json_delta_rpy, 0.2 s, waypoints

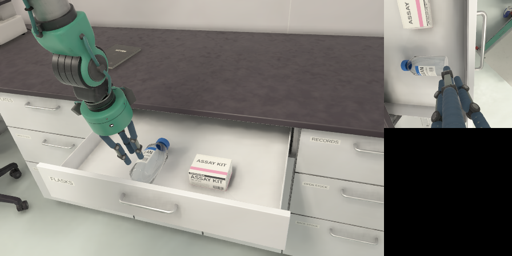R 460 289 820, 21 14 -97, -11 -98 -16, 25. Camera 353 -366 1358, 32 74 -59, 89 -45 -8

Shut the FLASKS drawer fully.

{"arm": {"position": {"x": -26.7, "y": -49.2, "z": -0.4}, "rotation": {"roll": 0.2, "pitch": -4.1, "yaw": 3.0}, "grip": 0.13}}
